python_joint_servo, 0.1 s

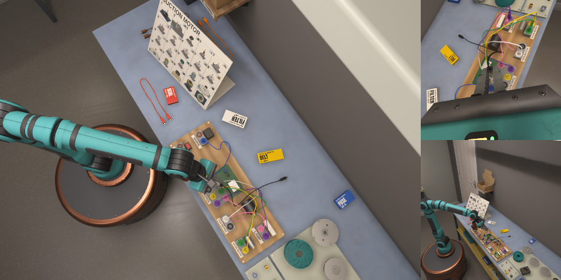R joints 68 -11 114 -10 38 -164, 270 -582 175, 13 -61 -78, -98 -21 0, 11. Base. Camera 184 -614 1268, 19 14 -97, 57 -82 -1
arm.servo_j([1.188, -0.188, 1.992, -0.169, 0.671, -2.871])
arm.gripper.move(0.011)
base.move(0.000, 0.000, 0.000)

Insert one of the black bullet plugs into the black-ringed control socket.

arm.servo_j([1.219, -0.227, 2.137, -0.164, 0.569, -2.888])
arm.gripper.move(0.000)
